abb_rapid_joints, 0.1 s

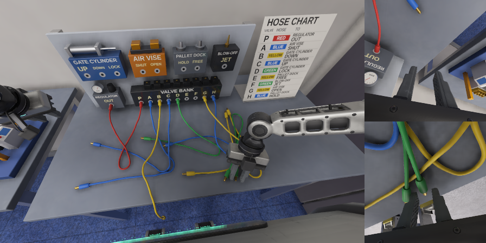R joints 75 61 -115 121 88 -65 -102, 232 -216 22, -38 14 -92, -35 -94 0, 24. L joints 110 79 -121 120 60 -65 69, 449 380 178, 47 17 -87, -34 94 0, 30. Torso joints 468. Base. Head -7 52. Camera 115 -9 514, 61 -8 -79, -12 -99 0
T_ROB_R: MoveAbsJ [75.3,61.1,-114.9,121.3,87.9,-65.5,-102.2], vmax, fine, tool0;
T_ROB_R: g_MoveTo 24.5;
T_ROB_L: MoveAbsJ [110.0,78.9,-120.8,119.7,59.5,-65.3,68.9], vmax, fine, tool0;
T_ROB_L: g_MoveTo 30.4;
Set_torso [468.2];
Set_base [0.0,0.0,0.0];
Set_head [-7.0,51.9];

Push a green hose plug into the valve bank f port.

T_ROB_R: MoveAbsJ [74.9,60.7,-114.8,120.4,88.0,-65.2,-102.7], vmax, fine, tool0;
Set_head [-7.0,51.8];
